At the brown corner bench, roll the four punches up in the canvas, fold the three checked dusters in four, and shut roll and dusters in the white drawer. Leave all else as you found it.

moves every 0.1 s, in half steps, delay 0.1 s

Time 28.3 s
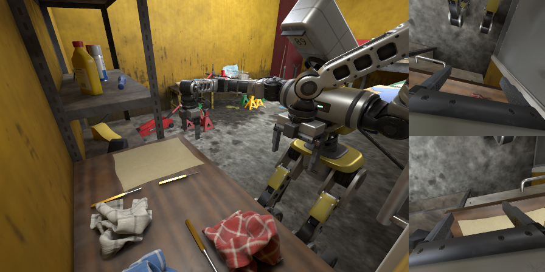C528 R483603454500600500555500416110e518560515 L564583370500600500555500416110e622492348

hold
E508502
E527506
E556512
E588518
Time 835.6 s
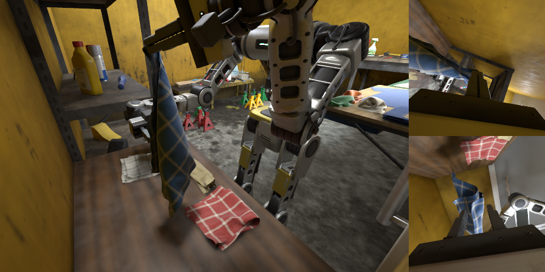C528 R473565367561512421579500561045e497556454 L477503340413530540470405506002e551545352

R519498469
R521500473
R520500475
R519500477
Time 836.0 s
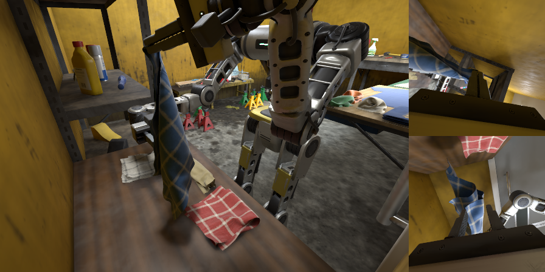C528 R477565361561509422579500562042e498555451 L477503340413530540470405506002e551545352

R517502480
R515502483
R513500487
R508500491
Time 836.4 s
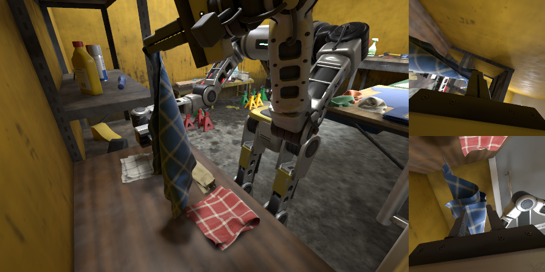C528 R481565356561509422579500562042e500555448 L477503340413530540470405506002e551545352

hold
R500500500
hold
hold
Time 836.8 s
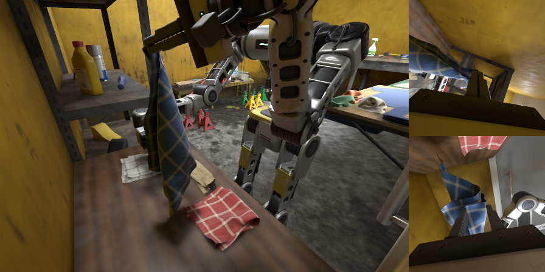C528 R482565356561509422579500562042e500555448 L477503340413530540470405506002e551545352

hold
hold
hold
hold
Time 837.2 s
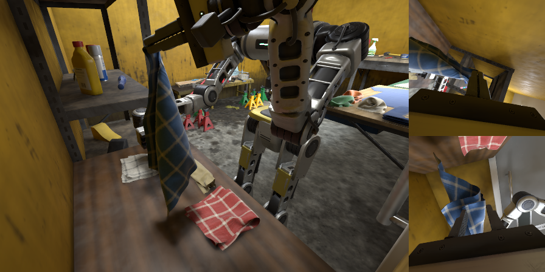C528 R482565356561509422579500562042e501555448 L477503340413530540470405506002e551545352

hold
R497500505500500500503
R492500509500500500509
R487502513
R485502517500500500506
R483500520
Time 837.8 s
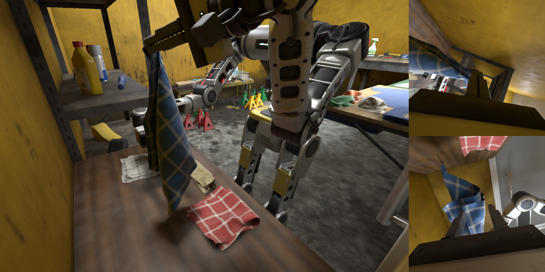C528 R480565357561509421579500561051e500555449 L477503340413530540470405506002e551545352

R483500520498500499506
R481502519
R482502517501500498503
R486500515
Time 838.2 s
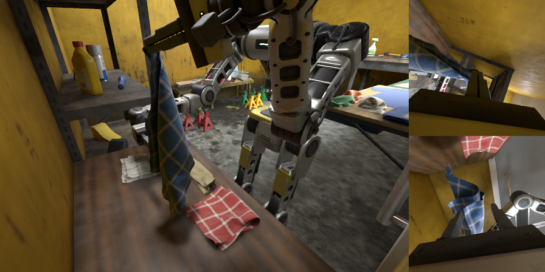C528 R476565362561508421579500561063e498555451 L477503340413530540470405506002e551545352

R491500511
hold
R499498502
hold
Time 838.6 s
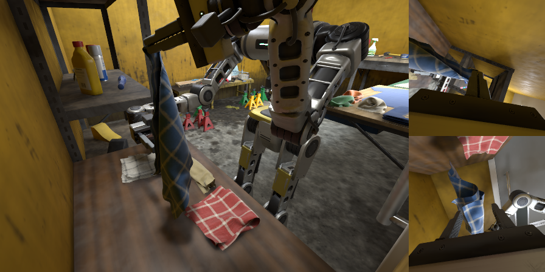C528 R474565364561508421579499561066e497555452 L477503340413530540470405506002e551545352

R500500500
hold
hold
hold
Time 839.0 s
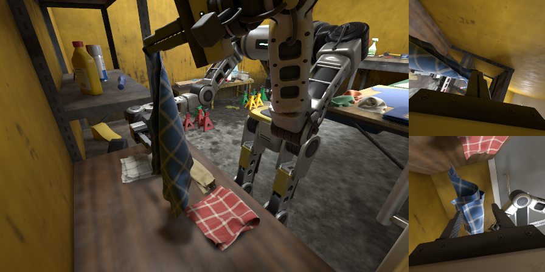C528 R474565364561508421579499561066e497555452 L477503340413530540470405506002e551545352

hold
hold
hold
hold
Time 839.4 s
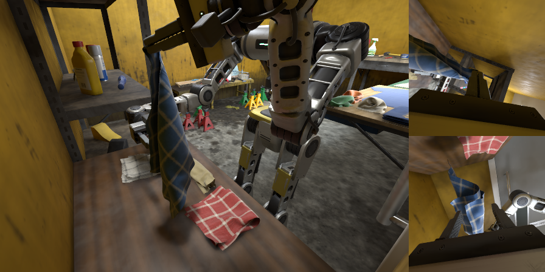C528 R474565364561508421579499561066e497555452 L477503340413530540470405506002e551545352

hold
hold
hold
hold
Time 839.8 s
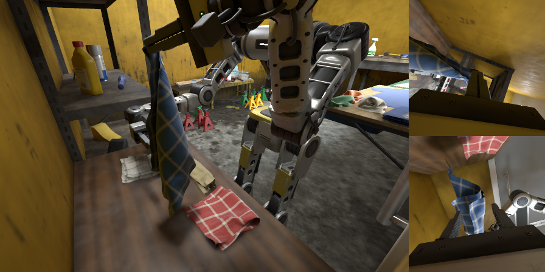C528 R474565364561508421579499561066e497555452 L477503340413530540470405506002e551545352

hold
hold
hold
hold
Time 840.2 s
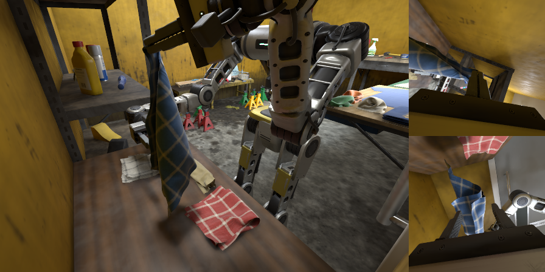C528 R474565364561508421579499561066e497555452 L477503340413530540470405506002e551545352

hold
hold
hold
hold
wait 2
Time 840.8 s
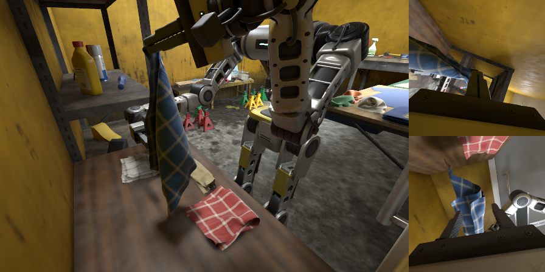C528 R474565364561508421579499561066e497555452 L477503340413530540470405506002e551545352

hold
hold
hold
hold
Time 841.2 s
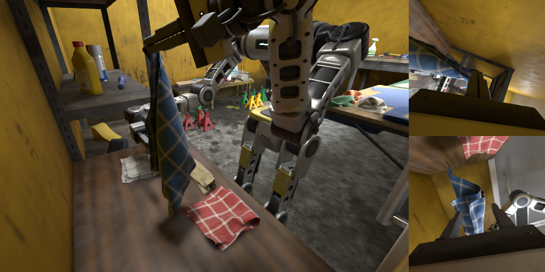C528 R474565364561508421579499561066e497555452 L477503340413530540470405506002e551545352

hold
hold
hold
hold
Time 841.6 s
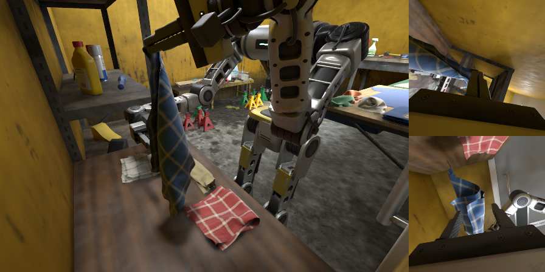C528 R474565364561508421579499561066e497555452 L477503340413530540470405506002e551545352

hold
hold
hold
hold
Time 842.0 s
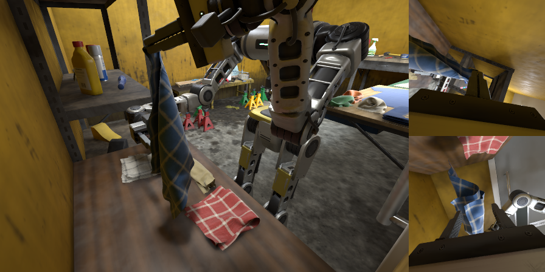C528 R474565364561508421579499561066e497555452 L477503340413530540470405506002e551545352

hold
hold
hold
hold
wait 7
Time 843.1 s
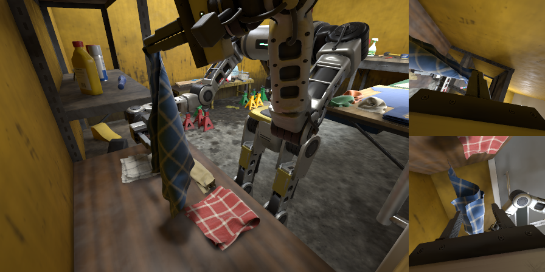C528 R474565364561508421579499561066e497555452 L477503340413530540470405506002e551545352

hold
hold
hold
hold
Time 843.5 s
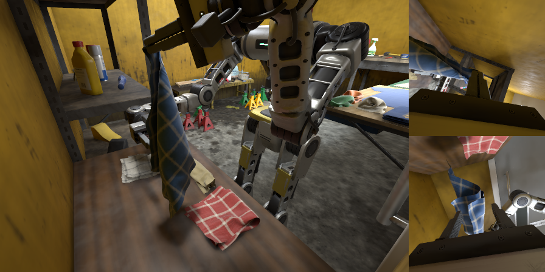C528 R474565364561508421579499561066e497555452 L477503340413530540470405506002e551545352

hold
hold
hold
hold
